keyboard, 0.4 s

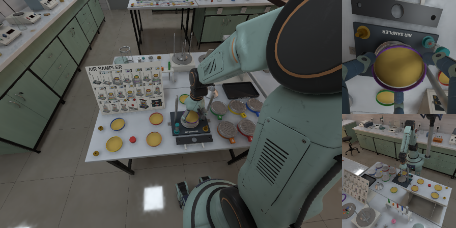R 109 549 362, -1 100 0, -96 -1 28, 83, tips 0 -49 147, 43 25 147, -44 25 147. Base. Head -12 56. Camera 679, 0 83 56, 100 0 0

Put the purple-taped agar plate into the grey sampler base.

> d6 f48 w23 e1 x15
